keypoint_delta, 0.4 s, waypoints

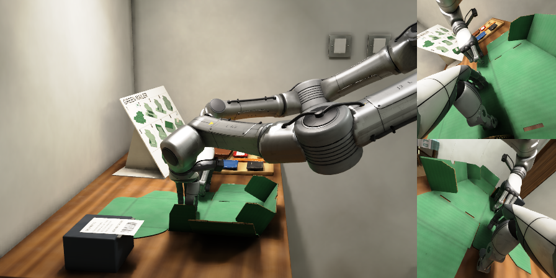R -13 455 1284, -3 99 -13, -20 -13 -97, 33, tips 14 15 122, 17 82 123, 7 47 80, -11 44 72. L -48 445 1102, -1 100 1, 0 1 -100, 80, tips 11 -3 134, 25 -99 135, 7 -99 135, -11 -100 132. Base. Camera 463, 0 22 98, 100 1 0

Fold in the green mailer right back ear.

R498485500497498475503499505t502511500i500500500m500500500r500500500 L499511501502499488501502503t499502499i500500500m498490501r500500500 B500500500
